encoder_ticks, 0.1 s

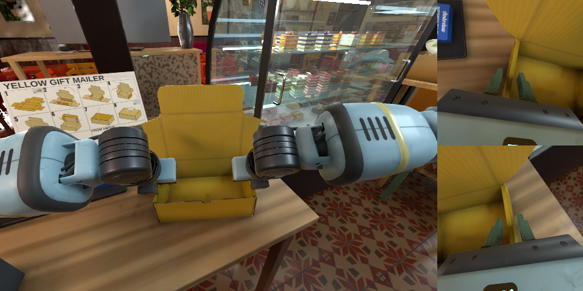R joints 142 33 -106 115 65 -73 87, 578 -119 68, 56 1 -83, 1 -100 0, 32. L joints 124 34 -83 114 57 -90 79, 578 117 74, 56 1 -83, 0 -100 0, 32. Torso joints 267. Base. Camera 245 -8 406, 82 -7 -56, -9 -100 0
3664,2426,841,3355,2784,1213,3037,32,3454,2433,1098,3348,2700,1028,2947,32,267,0,0,2048

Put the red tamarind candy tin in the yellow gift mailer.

3728,2473,879,3373,2869,1219,2922,32,3503,2490,1143,3368,2796,1016,2856,41,268,0,0,2048
